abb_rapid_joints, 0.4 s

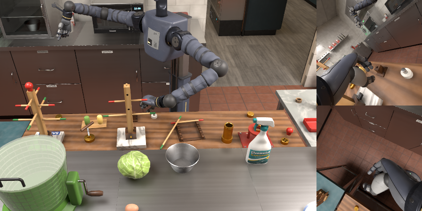R joints 80 74 -57 91 -105 94 -33, 573 -485 356, 69 35 -63, -30 -66 -69, 18, tips 15 23 124, 15 70 125, 7 43 74, -10 40 66, -21 39 59. L joints 6 84 -35 106 152 -47 -108, 397 297 120, 19 -40 -89, -17 88 -44, 20, tips 15 -29 125, 24 -64 126, 6 -64 126, -9 -40 66, -21 -39 59. Torso joints 791. Base. Camera 1162 1481 1127, -48 -66 -57, -80 60 -2
T_ROB_R: MoveAbsJ [80.5,73.5,-57.4,91.4,-105.0,93.8,-32.9], vmax, fine, tool0;
T_ROB_R: g_MoveTo 18.2;
T_ROB_R: Set_thumb [14.7,23.4,123.9];
T_ROB_R: Set_index [15.1,70.3,125.4];
T_ROB_R: Set_middle [6.6,43.0,73.9];
T_ROB_R: Set_ring [-9.8,40.1,65.9];
T_ROB_R: Set_little [-21.3,39.3,59.4];
T_ROB_L: MoveAbsJ [6.3,84.5,-35.1,105.6,152.3,-46.7,-107.5], vmax, fine, tool0;
T_ROB_L: g_MoveTo 19.6;
T_ROB_L: Set_thumb [15.1,-29.5,124.7];
T_ROB_L: Set_index [23.8,-64.1,125.8];
T_ROB_L: Set_middle [6.2,-63.9,126.0];
T_ROB_L: Set_ring [-9.5,-39.8,65.9];
T_ROB_L: Set_little [-21.3,-38.9,59.4];
Set_torso [790.9];
Set_base [0.0,0.0,0.0];

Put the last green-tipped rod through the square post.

T_ROB_R: g_MoveTo 18.5;
T_ROB_R: Set_thumb [14.6,24.0,123.9];
T_ROB_R: Set_index [15.3,69.3,125.4];
T_ROB_R: Set_middle [6.6,43.1,74.1];
T_ROB_R: Set_ring [-9.8,40.1,65.6];
T_ROB_R: Set_little [-21.1,39.3,59.4];
T_ROB_L: MoveAbsJ [2.7,91.5,-37.6,103.3,153.2,-51.5,-106.1], vmax, fine, tool0;
T_ROB_L: g_MoveTo 20.1;
T_ROB_L: Set_ring [-9.6,-40.4,65.4];
T_ROB_L: Set_little [-21.1,-38.9,59.5];
